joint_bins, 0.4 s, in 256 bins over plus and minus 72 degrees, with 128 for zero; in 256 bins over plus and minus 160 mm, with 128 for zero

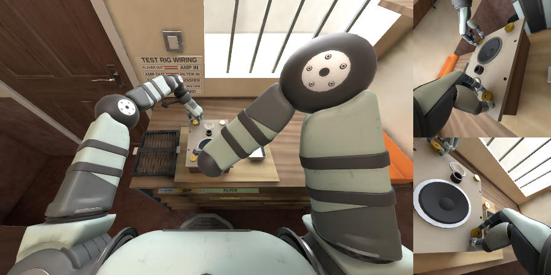R joints 135 -9 56 132 68 0 73, 380 -78 124, 0 1 -100, 83 -56 0, 12, tips 13 22 105, 13 56 106, 5 37 62, -8 34 55. L joints 104 4 36 44 8 -77 -117, 573 57 123, 0 0 -100, 51 86 0, 12, tips 12 -21 105, 13 -56 106, 5 -36 62, -9 -34 55. Torso joints 754. Base. Head 0 55. Camera 127 1 636, 57 0 -82, 0 -100 0

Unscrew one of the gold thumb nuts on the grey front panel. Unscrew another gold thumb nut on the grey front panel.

129 132 127 133 125 138 119 0 128 135 126 129 122 126 128 128 125 128 128 125 132 134 133 140 133 141 135 0 129 116 124 129 138 124 128 129 124 128 128 125 128 128 128 128 128 128
